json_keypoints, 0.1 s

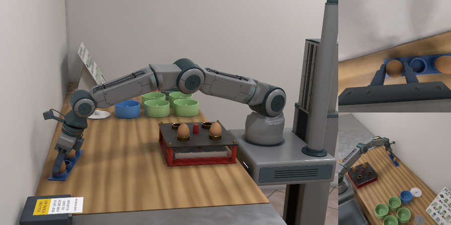R 818 190 41, 37 -7 -93, -19 -98 0, 42. Base. Camera 672 1470 609, -15 -94 -30, -99 15 2
{"arm": {"points": [774.1, 198.6, 152.1, 824.4, 220.3, 40.9, 812.5, 159.4, 41.0]}, "base": [0.0, 0.0, 0.000]}

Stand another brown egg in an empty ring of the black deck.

{"arm": {"points": [770.7, 197.2, 176.9, 821.0, 217.8, 65.7, 809.2, 158.8, 65.8]}, "base": [0.0, 0.1, 0.000]}
